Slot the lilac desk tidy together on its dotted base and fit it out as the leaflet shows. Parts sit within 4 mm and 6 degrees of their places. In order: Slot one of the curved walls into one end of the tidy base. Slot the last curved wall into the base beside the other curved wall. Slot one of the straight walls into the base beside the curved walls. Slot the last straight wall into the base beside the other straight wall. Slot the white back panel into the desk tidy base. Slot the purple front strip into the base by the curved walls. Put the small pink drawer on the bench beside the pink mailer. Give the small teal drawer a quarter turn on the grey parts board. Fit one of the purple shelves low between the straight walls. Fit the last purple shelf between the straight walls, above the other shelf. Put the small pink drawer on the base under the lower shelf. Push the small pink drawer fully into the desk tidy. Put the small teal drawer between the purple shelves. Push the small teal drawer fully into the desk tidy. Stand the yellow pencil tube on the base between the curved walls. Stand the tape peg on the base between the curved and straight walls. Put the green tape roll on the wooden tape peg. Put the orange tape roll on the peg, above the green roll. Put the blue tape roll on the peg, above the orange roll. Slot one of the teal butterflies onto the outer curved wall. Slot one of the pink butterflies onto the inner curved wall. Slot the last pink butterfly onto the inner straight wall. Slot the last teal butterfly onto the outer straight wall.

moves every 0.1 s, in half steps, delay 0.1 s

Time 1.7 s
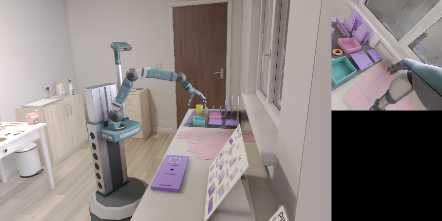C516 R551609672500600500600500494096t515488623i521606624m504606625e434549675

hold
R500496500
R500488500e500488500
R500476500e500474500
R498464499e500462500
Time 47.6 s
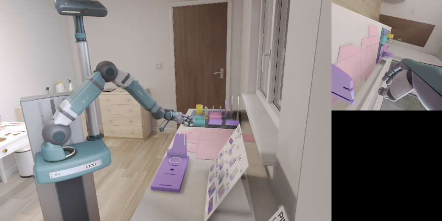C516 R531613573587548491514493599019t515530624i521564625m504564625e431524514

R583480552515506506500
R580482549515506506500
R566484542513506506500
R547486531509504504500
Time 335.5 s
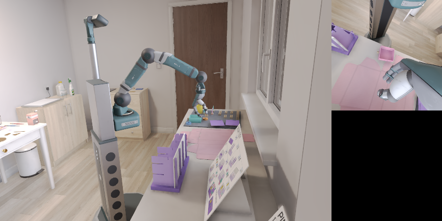C516 R555609611546582466433558546028t515525624i521568625m504568625e471514626

B500500584
B500500583
B500500580
B500500579
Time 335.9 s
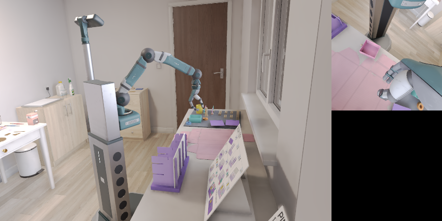C516 R553609649553582478423558528028t515525624i521568625m504568625e468514642

B500500576
B500500573
R501500498 B500500569
B500500566
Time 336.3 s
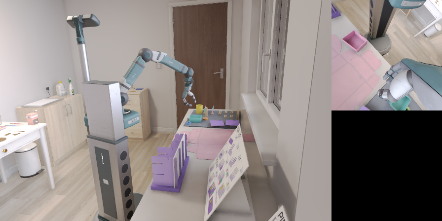C516 R542609682557582491419558509028t515525624i521568625m504568625e462514655

B500500561
B500500557
B500500552
B500500547
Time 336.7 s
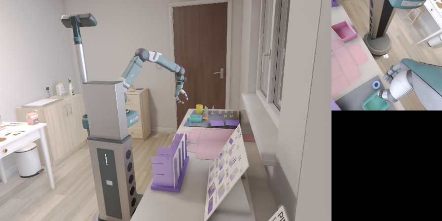C516 R529609706558582502419558493028t515525624i521568625m504568625e455514665

R501500498 B500500542
B500500536
B500500531
B500500525
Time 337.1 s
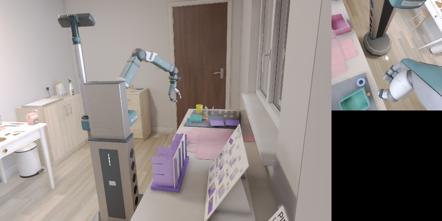C516 R517609721557582510420558483028t515525624i521568625m504568625e449514670

B500500519
R501500498 B500500513
B500500507
B503500500
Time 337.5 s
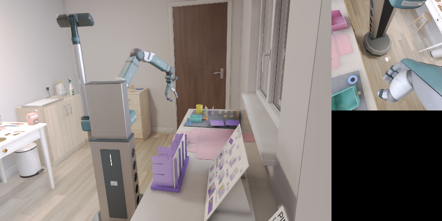C516 R510609728556582514421558478028t515525624i521568625m504568625e446514673

B511500494
R502500501 B523500486
B535499480
B544499474
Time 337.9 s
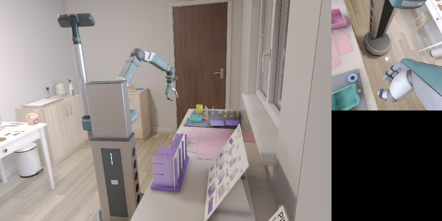C516 R513608730556582513421558479028t515525624i521568625m504568625e447514677

B552499471
B559498467
R502502501 B563498464
B564498465
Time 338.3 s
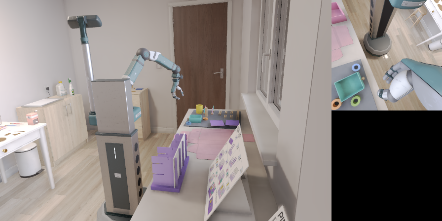C516 R526608743557582508420558486028t515525624i521568625m504568625e456514695

B564498465
B560498466
B555498470
B547499475
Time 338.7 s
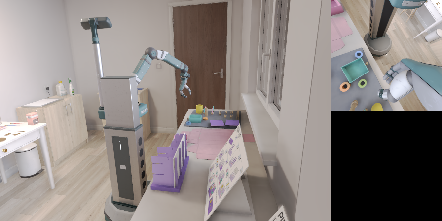C516 R545609756558582501418558495028t515525624i521568625m504568625e469514717

B537499480
B526499485
R497496498 B515500492
hold
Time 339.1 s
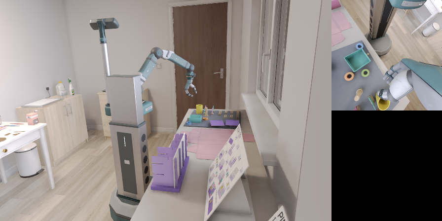C516 R556609764558582497418558500028t515525624i521568625m504568625e479514729

hold
R500500497
hold
hold
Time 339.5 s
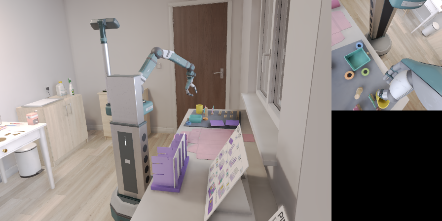C516 R557609764558582498418558501028t515525624i521568625m504568625e479514730

hold
R507510476500506500500
R516524453500512500500
R524536429500516500500
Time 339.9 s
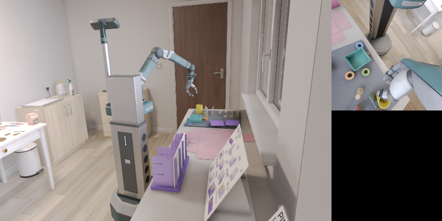C516 R557610763558582496418558502028t515525624i521568625m504568625e480514730

R529542415500518500500
R529544410500520500500
R530546409500522500500
R530544409500522500500
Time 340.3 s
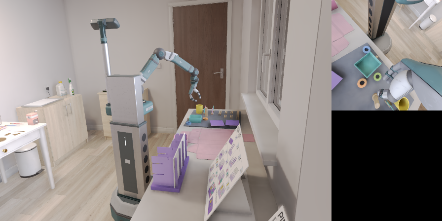C516 R563619744556582489419558513028t515525624i521568625m504568625e485516724

R529546408500522500500
R529544410500520500500
R529544410500520500500
R530546409501522498500
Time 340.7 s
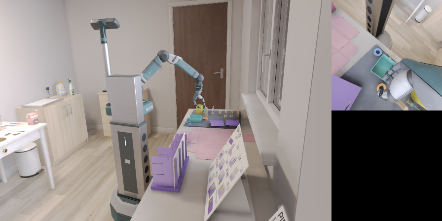C516 R570629724554582480422557526028t515525624i521568625m504568625e493520717

R530546409501520498500
R532544410500520500500
R529542415500518500500
R524536429501516498500
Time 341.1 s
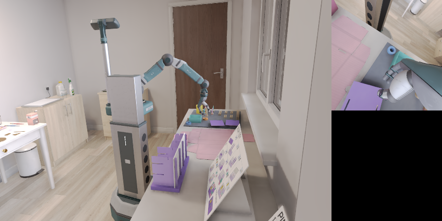C516 R576639703550582471427557538028t515525624i521568625m504568625e501528708

R518526447500512497500
R508514471
hold
R499500502500500500500
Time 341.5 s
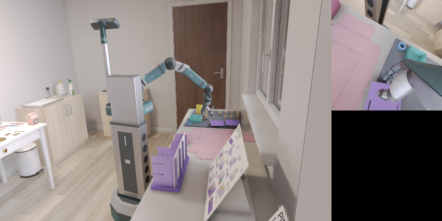C516 R580645691548582467431558544028t515525624i521568625m504568625e505534702

hold
R500502500
R500518500
R499536502
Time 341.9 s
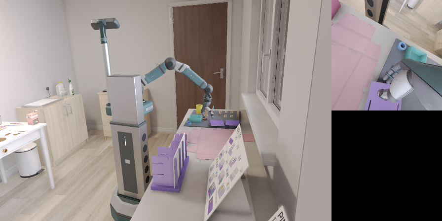C516 R580645691548582467431558544028t515525624i521568625m504568625e505534702

R500546503
R502544501
R508530499
R517516497
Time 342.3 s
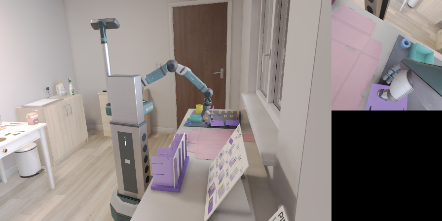C516 R580654691548582467431558544028t515525624i521568625m504568625e508539702

R520506497
R520502497
R520498497
R518498498
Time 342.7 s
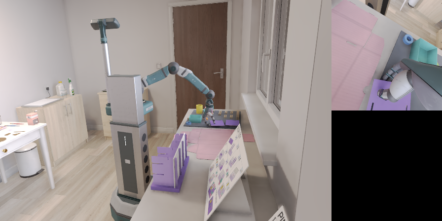C516 R584656690548582467431558544028t515525624i521568625m504568625e511543702

R510500500499500494500
R500498500499500487500
R496496499499500484500
R494496501499500484500
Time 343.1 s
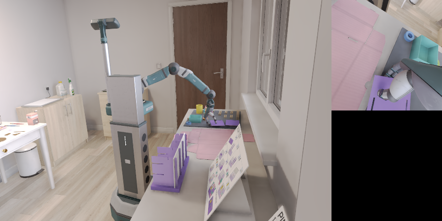C516 R587656690551579467434561544028t515525624i521568625m504568625e511543702

R496496502500500483500
R494498501500500483500
R494498501499500484500
R496496499499500484500
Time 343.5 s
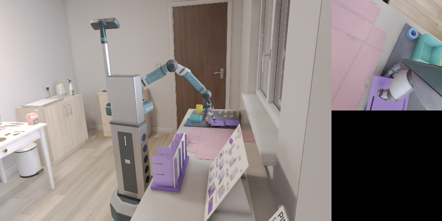C516 R586655690561572466442569543028t515525624i521568625m504568625e508538702

R496498499500498483500
R494498501500500483500
R494496501499500484500
R496496502499500484500
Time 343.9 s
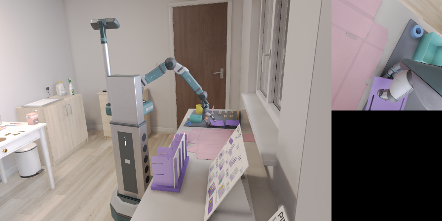C516 R585654690569565466450575543028t515525624i521568625m504568625e505534702

R496498499499500484500
R496500499499500484500
R497498500499500484500
R496496502500500486500
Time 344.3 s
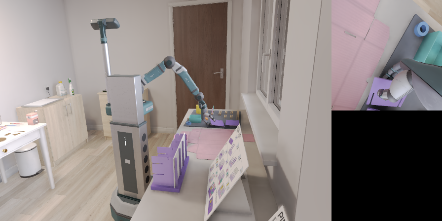C516 R585653690576556466459581542028t515525624i521568625m504568625e503531702

R497498500499500492500
R498500499500500497500
hold
Rt500506500i500496500m500495500
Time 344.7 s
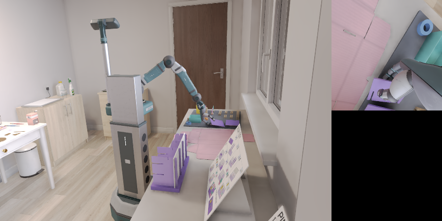C516 R584653690580549466466584542028t515525624i521568625m504568625e503530702

R499500502
Ri500496500m500495500
Rt500504500i500496500m500495500
Rt500504500i500496500m500495500
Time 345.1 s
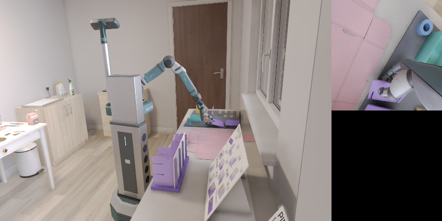C516 R584653690580549466466584542018t515531624i521564625m504563625e503530702

Rt500504500i500496500m500495500
Rt500504500i500496500m500495500
Rt500504500i500496500m500495500
Rt500505500i500496500m500495500
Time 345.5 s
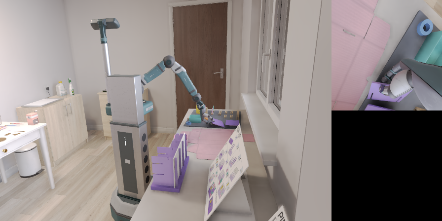C516 R584653690580549466466584542008t515535624i521559625m504557625e503530702

Rt500505500i500496500m500495500
Rt500505500i500495500m500499500
Rt500502499i500499500m500498499
Rt501509497i500496498m500496498
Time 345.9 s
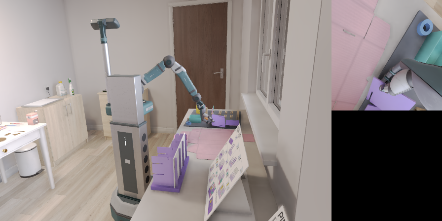C516 R584653690580549466466584542001t515538625i521555626m504554626e503530702

Rt502515494i500492496m500493497
Rt502519492i499489495m500492496
hold
hold
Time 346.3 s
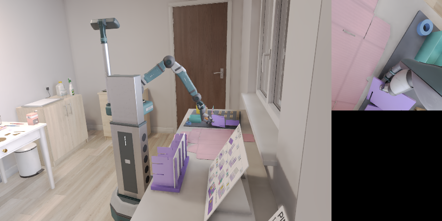C516 R584653690580549466466584542000t516540624i521555625m504553626e503530702

Ri500489496
hold
hold
hold
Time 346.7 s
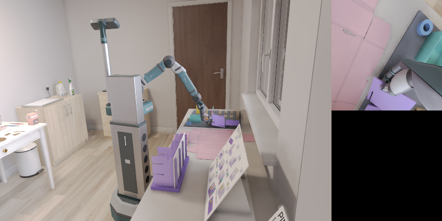C516 R584653690580549466466584542000t515540624i521555625m503552625e503530702

R499494502499500494500
R496486502499500487500
R496482502500500486500
R497482500500500486500
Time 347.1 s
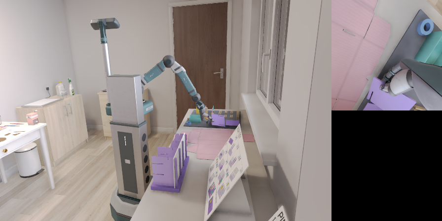C516 R584651691582545466470586542000t515540624i521554625m503552625e502529702

R498484499499500484500
R496484499499500484500
R496482499499500484500
R497482500499500484500
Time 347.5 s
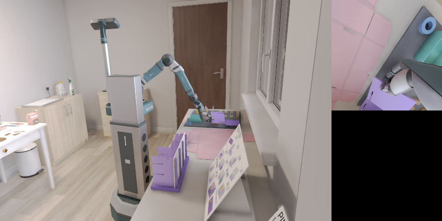C516 R584647691587535465480589541000t515540624i521554625m503552625e500527702

R497482500498500486500
R496482499499500487500t501518493
R497482500500500486500
R497486500499500487500
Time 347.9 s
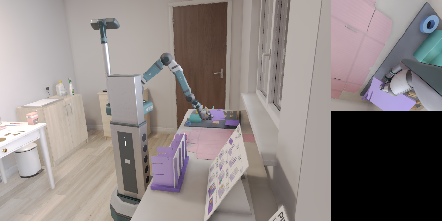C516 R583643691590526465490591541000t515540624i521554625m503552625e498525702

R497492500499500492500
hold
hold
hold
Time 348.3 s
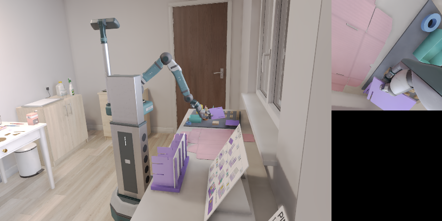C516 R583640691592519465496591540000t515540624i521554625m503552625e497524703

R500496500512512501500
R500492503524524500500
R499488504536534498500
R499484504541540497500
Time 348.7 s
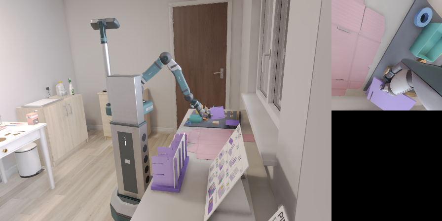C516 R582640691587524457502586552000t515540624i521554625m503552625e496523703

R499484504546544498500
R500484503547546499500
R500482503547546499500
R499482502546546498500t500517493i499489495
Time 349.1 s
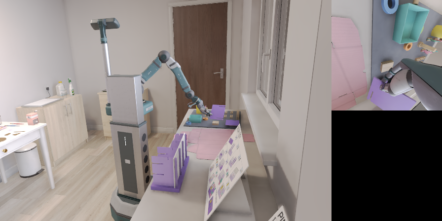C516 R582637690570541441525563573000t515540624i521554625m503552625e494520703

R499484502546546498500
R500482500546548498500
R500484500546548498500
R500484500546548498500
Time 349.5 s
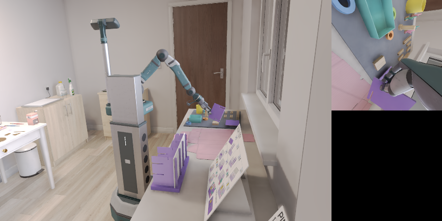C516 R581634690551559437549539577000t515540624i521554625m503552625e491518703

R501484498546548498500
R500484497544548497500
R500484497545548495500
R500484497545548495500
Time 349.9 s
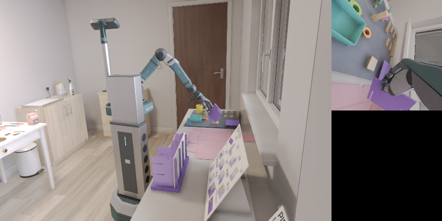C516 R580631690529581448579510560000t515540624i521554625m503552625e488516702

R499484494544548497500
R497486493544548497500
R497486493545548495500
R497486493543548494500
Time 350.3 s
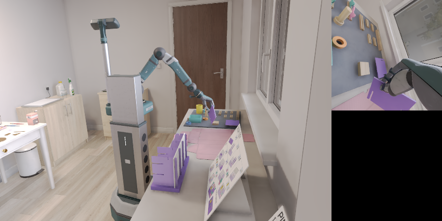C516 R579628690516594470596492527000t515540624i521554625m503552625e486514701

R496486492543548494500
R495488494545548495500
R495488494545548495500m502492496
R493488493543548494500
